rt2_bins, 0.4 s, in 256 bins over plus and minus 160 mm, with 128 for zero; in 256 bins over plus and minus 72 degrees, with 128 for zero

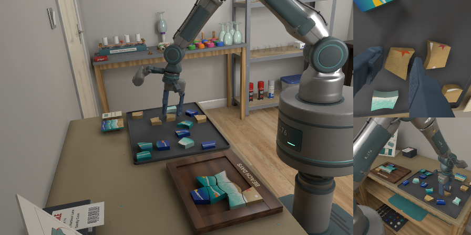R 584 -245 40, 21 -6 -98, 95 -22 22, 43. Base. Camera 856 878 515, -25 -88 -40, -95 30 -8

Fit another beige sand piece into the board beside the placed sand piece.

0 128 128 120 128 127 128 134 128 128 128
